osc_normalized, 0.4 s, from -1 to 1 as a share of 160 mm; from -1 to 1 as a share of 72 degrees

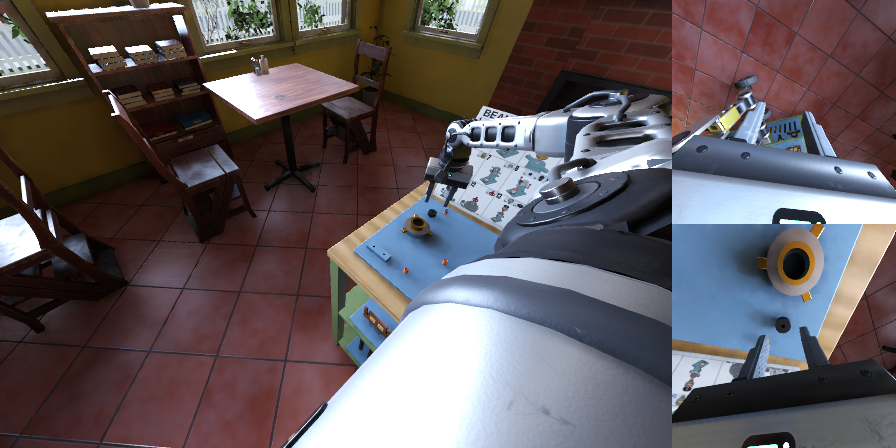R 307 -648 857, 0 1 -100, 90 43 0, 44. L 359 240 1003, 0 0 -100, 87 -50 -1, 52. Base. Head -42 47. Camera 99 -53 1343, 51 -46 -73, -67 -74 0

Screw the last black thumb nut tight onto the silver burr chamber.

[-0.005, 0.000, -0.022, 0.001, 0.001, -0.003, 0.21, 0.000, 0.000, 0.000, 0.000, 0.000, 0.000, 0.06, 0.000, 0.000, 0.000, 0.000, 0.000]
